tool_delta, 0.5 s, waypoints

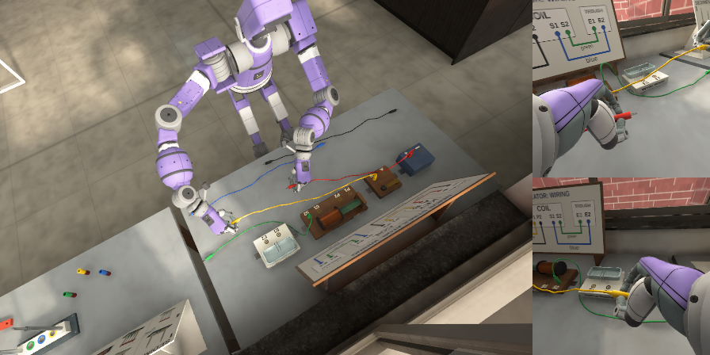R -235 1033 345, 55 81 21, 36 0 -93, 1, tips 18 34 106, 19 56 108, 7 45 62, -10 43 56. L -19 1098 510, -41 88 -22, -33 8 94, 2, tips 18 -34 106, 19 -57 108, 6 -45 63, -10 -43 56. Base. Camera 1158, -10 88 45, 99 12 0

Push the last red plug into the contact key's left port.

R500500500500500500499t501508495i502491496m500500500r500500500 L447498402532460544499t500498499i501504498m500500501r500501501 B500500500
